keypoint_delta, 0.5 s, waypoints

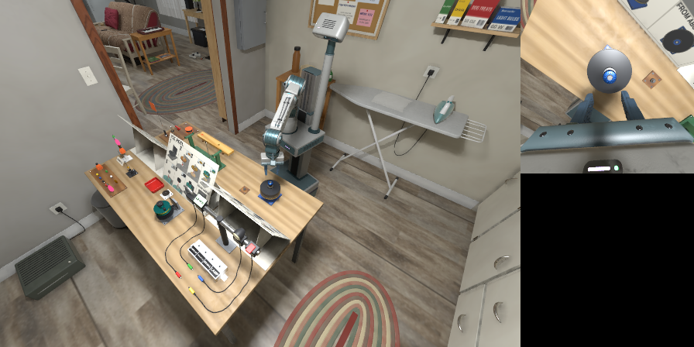R 53 819 800, 0 100 0, -100 0 -8, 48. Base. Camera 1811, -1 72 69, 100 1 0

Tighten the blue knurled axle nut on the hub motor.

R523454594501500502501500502 B500500500
